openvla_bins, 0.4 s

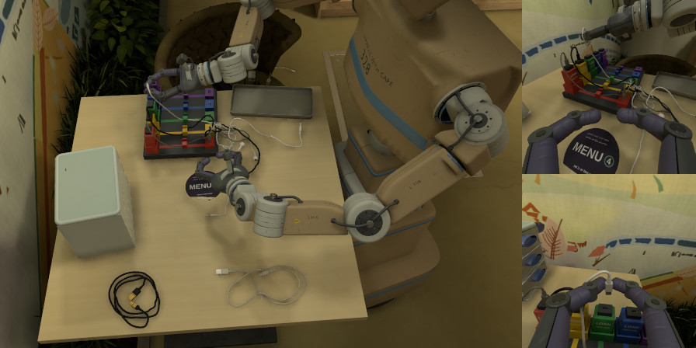R -303 -233 1329, -97 20 15, -10 -86 51, 3, tips 0 -10 145, 0 10 146. L -127 -46 1273, -47 -50 73, 87 -40 29, 18, tips 0 17 130, 0 -17 131. Base. Camera 1124, 1 -57 -82

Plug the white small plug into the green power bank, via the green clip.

127 137 142 112 131 132 0 128 128 128 128 128 128 128 128 128 128 128 128 36 128 128 128 128 128 128 128 128 128
